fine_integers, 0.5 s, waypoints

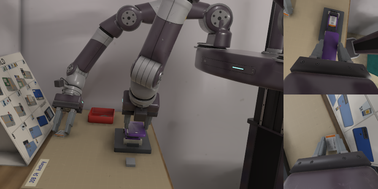R 587 -255 34, 32 50 -81, 84 -54 0, 33. L 413 -24 122, -20 -61 -76, -94 33 -1, 47. Base. Camera 761 760 391, -41 -89 -21, -91 40 8
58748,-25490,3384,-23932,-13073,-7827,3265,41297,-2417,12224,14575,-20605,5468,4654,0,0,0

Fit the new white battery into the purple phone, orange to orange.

58195,-25252,7087,-23937,-13056,-7801,2478,41310,-2381,12176,14581,-20570,5422,3661,-24,32,1
